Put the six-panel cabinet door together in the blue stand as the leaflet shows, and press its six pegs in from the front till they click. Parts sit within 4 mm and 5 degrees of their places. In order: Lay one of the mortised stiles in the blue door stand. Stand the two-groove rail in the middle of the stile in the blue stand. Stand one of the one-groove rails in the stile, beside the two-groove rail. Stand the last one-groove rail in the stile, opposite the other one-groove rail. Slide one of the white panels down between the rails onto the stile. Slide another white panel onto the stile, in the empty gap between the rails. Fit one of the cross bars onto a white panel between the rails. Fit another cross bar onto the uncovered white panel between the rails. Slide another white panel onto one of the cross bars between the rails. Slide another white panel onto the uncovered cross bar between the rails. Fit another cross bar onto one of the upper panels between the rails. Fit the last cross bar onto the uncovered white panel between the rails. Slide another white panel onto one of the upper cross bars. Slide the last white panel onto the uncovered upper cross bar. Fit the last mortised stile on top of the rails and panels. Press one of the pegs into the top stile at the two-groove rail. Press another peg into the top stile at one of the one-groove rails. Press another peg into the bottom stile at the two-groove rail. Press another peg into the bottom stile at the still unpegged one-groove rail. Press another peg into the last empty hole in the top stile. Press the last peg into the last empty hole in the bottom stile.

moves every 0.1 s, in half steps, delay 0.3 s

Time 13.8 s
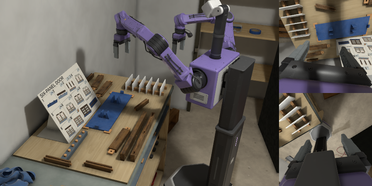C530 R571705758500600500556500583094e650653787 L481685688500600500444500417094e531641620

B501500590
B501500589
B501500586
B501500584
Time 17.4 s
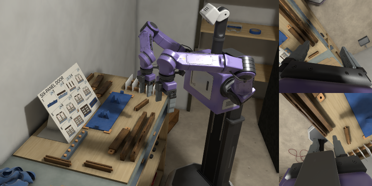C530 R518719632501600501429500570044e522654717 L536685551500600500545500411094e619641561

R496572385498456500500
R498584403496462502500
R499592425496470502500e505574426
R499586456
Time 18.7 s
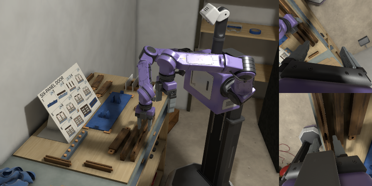C530 R517749597500600500404500529044e521679679 L536685551500600500545500411094e619641561

R500538502
R500522500
hold
hold
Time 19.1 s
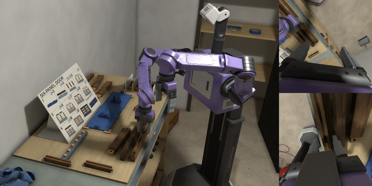C530 R516755597500600500404500529044e521681678 L536685551500600500545500411094e619641561

R500500500500500500460
R500500500500500500460
R500500500500500500460
R500500500500500500490
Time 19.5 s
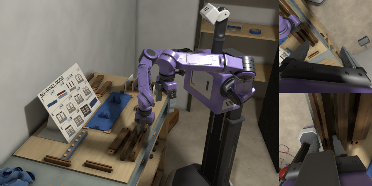C530 R516758597500600500404500529044e520682678 L536685551500600500545500411094e619641561

R500496500500500500490
R500472500500500500490e499492506
R500446500e501478508
R500430500e503470508
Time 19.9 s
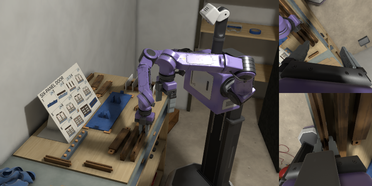C530 R516758597500600500404500529022e521682678 L536685551500600500545500411094e619641561

R502434500e505470507
R502458502
R500480500
hold
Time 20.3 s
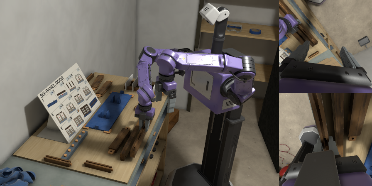C530 R516749597500600500404500529022e521679679 L536685551500600500545500411094e619641561

hold
hold
R497474508
R488450519
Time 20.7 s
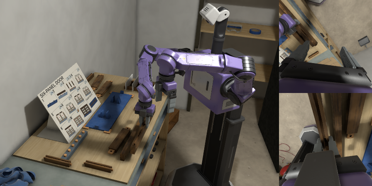C530 R516746597500600500404500529022e521677679 L536685551500600500545500411094e619641561

R466436546
R445444574e475474574
R428458598e469484593
R420470607e470492599
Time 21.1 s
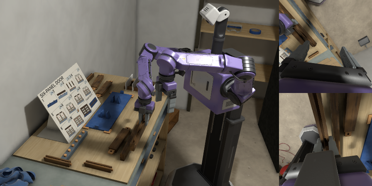C530 R515740598500600500404500529022e521675681 L536685551500600500545500411094e619641561

R418480611e476496598
R418484611e482500597
R418488611e487506593
R418492611e491512590
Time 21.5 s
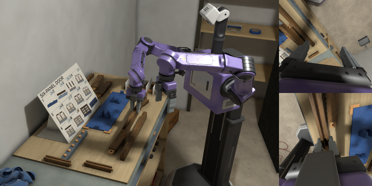C530 R502733615500600499404500529022e516671696 L536685551500600500545500411094e619641561

R418494611
R418498611
R418502611e503518575
R420510609e502524567
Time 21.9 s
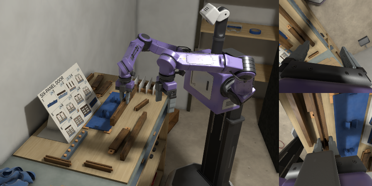C530 R487731635500600499404500529022e513672713 L536685551500600500545500411094e619641561

R432532596e501532557
R444554578e499534540
R466564546e497534524
R483556520
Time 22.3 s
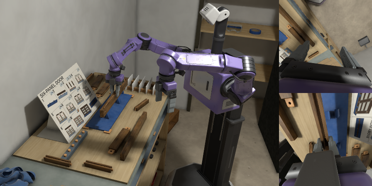C530 R472732655500600500404500529022e513675727 L536685551500600500545500411094e619641561

R498534504
hold
hold
hold
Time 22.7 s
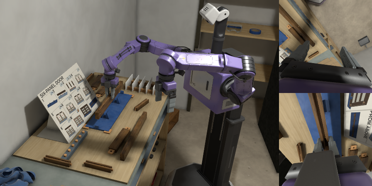C530 R466743663500600500404500529022e513681732 L536685551500600500545500411094e619641561

hold
R500506500
R502512500
R502516500
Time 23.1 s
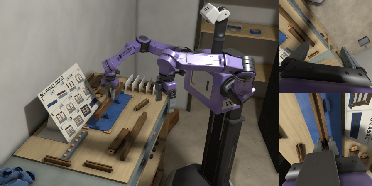C530 R466744663500600500404500529022e513682733 L536685551500600500545500411094e619641561

R502514500
R500516500
R502520500
R500522498
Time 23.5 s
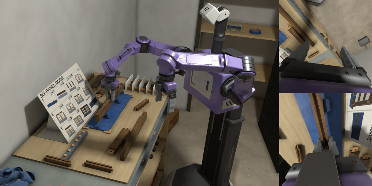C530 R466746663500600500404500529022e512682733 L536685551500600500545500411094e619641561

R502520500
R500520500
R502520500
R500522500
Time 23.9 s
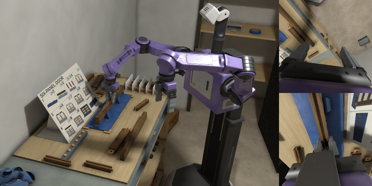C530 R466750663500600500404500529022e512684732 L536685551500600500545500411094e619641561

R500522500
R500516500
hold
hold
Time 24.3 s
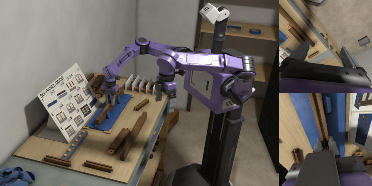C530 R466754663500600500404500529022e512685732 L536685551500600500545500411094e619641561

R502500500500500500518
hold
hold
hold
